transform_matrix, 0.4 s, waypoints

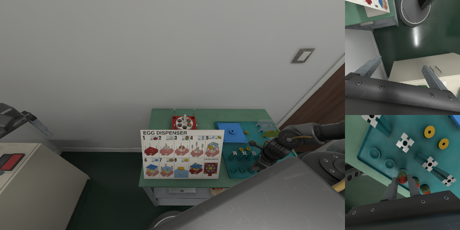R 203 -563 65, 0 0 -100, 46 -89 0, 26. L 430 279 461, 0 0 -100, -71 71 0, 110. Base. Camera 125 -31 775, 63 -26 -73, -38 -93 0
right matrix: 0.887 0.461 -0.001 0.203 0.461 -0.887 0.001 -0.563 -0.001 -0.002 -1.000 0.065; gripper: 0.026
left matrix: -0.707 -0.708 -0.003 0.430 -0.708 0.707 0.002 0.279 0.000 0.004 -1.000 0.461; gripper: 0.110
base: 0.000 0.000 0.000

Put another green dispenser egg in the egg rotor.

right matrix: 0.909 0.417 -0.003 0.301 0.417 -0.909 -0.003 -0.514 -0.004 0.002 -1.000 0.186; gripper: 0.022
left matrix: -0.707 -0.708 -0.002 0.430 -0.708 0.707 0.002 0.280 0.000 0.003 -1.000 0.461
